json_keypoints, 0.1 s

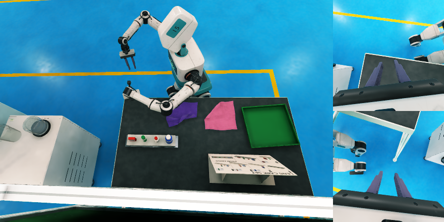R 470 -233 73, 2 34 -94, 98 -17 -4, 42. L 519 83 73, -6 -34 -94, -100 8 4, 42. Base. Camera 401 882 1375, -6 -41 -91, -94 32 -8
{"right": {"points": [467.7, -273.9, 186.1, 439.8, -227.5, 74.5, 501.2, -238.4, 72.1]}, "left": {"points": [526.6, 123.2, 186.1, 488.1, 85.0, 74.7, 549.6, 80.3, 72.2]}, "base": [0.0, 0.0, 0.000]}

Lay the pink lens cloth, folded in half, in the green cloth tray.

{"right": {"points": [466.5, -273.4, 187.0, 438.7, -227.0, 75.4, 500.2, -237.9, 73.1]}, "left": {"points": [525.7, 124.0, 187.1, 487.5, 85.7, 75.7, 549.0, 81.0, 73.3]}, "base": [-23.7, -0.9, 0.045]}
